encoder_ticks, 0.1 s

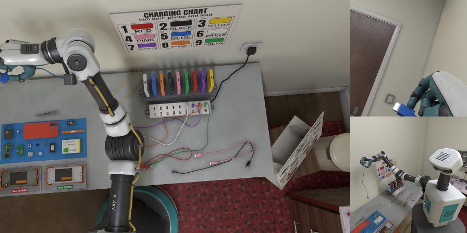R joints 66 53 69 114 -82 -23, 545 -384 1423, 34 75 -56, 54 34 77, 4, tips 18 33 106, 18 60 109, 6 44 68, -10 41 60, -22 40 54. Torso joints 430. Base. Camera 52 -503 2091, 11 -12 -99, -78 -63 -1
2796,2654,2839,3341,1112,1790,4,18,33,106,18,60,109,6,44,68,-10,41,60,-22,40,54,430,0,0,2048

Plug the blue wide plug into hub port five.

2798,2651,2836,3337,1110,1789,0,18,35,105,19,56,107,6,44,67,-10,41,60,-21,40,54,430,-2,-2,2016
